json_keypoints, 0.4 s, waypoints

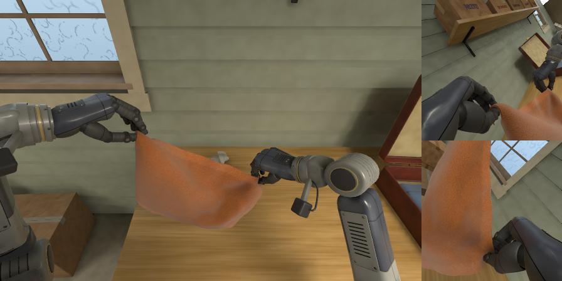R 470 -130 1090, 29 15 -94, 62 72 31, 0, tips 15 40 125, 21 51 126, 4 50 126, -13 47 122, -28 48 109. L 436 156 1272, 32 -49 -81, -53 62 -58, 0, tips 19 -46 121, 20 -62 126, 4 -56 124, -12 -53 122, -27 -55 109. Base. Head 0 40. Camera 118 0 1527, 76 0 -65, 0 -100 0
{"right": {"points": [435.0, -147.9, 1203.0, 463.8, -137.2, 1086.6, 476.2, -122.8, 1092.7], "thumb": [15.4, 39.9, 124.5], "index": [20.9, 51.0, 125.7], "middle": [4.2, 49.7, 126.4], "ring": [-12.7, 46.7, 121.8], "little": [-27.8, 48.5, 108.9]}, "left": {"points": [398.0, 215.2, 1369.2, 430.9, 162.4, 1266.1, 441.5, 150.1, 1277.7], "thumb": [19.0, -46.0, 121.5], "index": [19.9, -61.9, 125.8], "middle": [3.7, -55.6, 124.0], "ring": [-12.3, -52.9, 121.7], "little": [-27.0, -54.6, 109.3]}, "base": [0.0, 0.0, 0.000], "head": [0.002, 0.701]}

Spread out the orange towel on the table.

{"right": {"points": [428.4, -168.0, 1220.7, 462.9, -155.9, 1106.0, 477.3, -144.1, 1113.3], "thumb": [18.7, 70.7, 109.4], "index": [19.3, 33.8, 117.8], "middle": [5.1, 38.9, 120.5], "ring": [-12.7, 47.4, 121.7], "little": [-27.7, 48.4, 108.9]}, "left": {"points": [400.0, 214.2, 1346.7, 439.7, 171.5, 1241.4, 452.6, 161.0, 1252.4], "thumb": [18.3, -64.9, 112.0], "index": [19.8, -43.0, 118.7], "middle": [4.8, -51.0, 121.3], "ring": [-12.3, -53.7, 121.7], "little": [-27.0, -54.5, 109.3]}, "base": [0.1, 0.1, 0.000]}
